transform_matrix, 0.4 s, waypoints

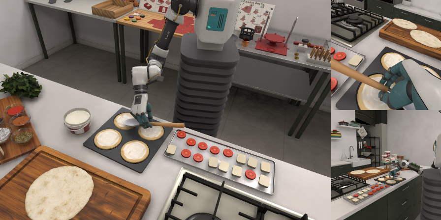R 488 -262 51, 11 40 -91, 97 -24 1, 11, tips 15 32 124, 24 58 125, 6 58 125, -10 43 56, -22 42 51. Base. Camera 1224 -161 758, -77 -4 -64, -10 99 6
matrix: 0.210 0.972 0.108 0.488 0.888 -0.235 0.396 -0.262 0.410 0.013 -0.912 0.051; gripper: 0.011; thumb: 0.015 0.032 0.124; index: 0.024 0.058 0.125; middle: 0.006 0.058 0.125; ring: -0.010 0.043 0.056; little: -0.022 0.042 0.051
base: 0.000 0.000 0.000

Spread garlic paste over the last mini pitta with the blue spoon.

matrix: 0.208 0.972 0.109 0.442 0.887 -0.235 0.399 -0.272 0.413 0.014 -0.911 0.051; gripper: 0.000; thumb: 0.018 0.056 0.115; index: 0.021 0.043 0.119; middle: 0.006 0.049 0.121; little: -0.021 0.041 0.051
